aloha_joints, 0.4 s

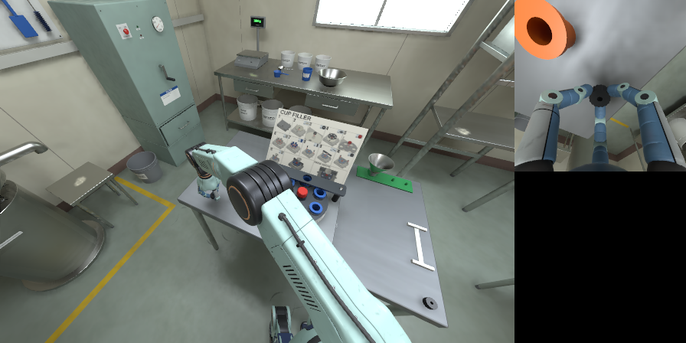R joints -42 58 54 -7 61 -118, 477 448 43, 1 0 -100, -95 30 -1, 26, tips 0 -21 146, 17 10 146, -18 11 146. Torso joints 260. Base. Camera 52 216 706, 66 5 -75, 7 -100 0
[-0.730, 1.016, 0.949, -0.122, 1.063, -2.057, 0.18, 0.000, -0.021, 0.146, 0.017, 0.010, 0.146, -0.018, 0.011, 0.146, 0.260, 0.000, 0.000, 0.000]

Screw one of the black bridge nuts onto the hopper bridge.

[-0.636, 0.852, 1.103, -0.106, 1.069, -2.213, 0.08, 0.000, -0.012, 0.142, 0.006, 0.004, 0.140, -0.006, 0.003, 0.140, 0.260, 0.000, 0.000, 0.000]
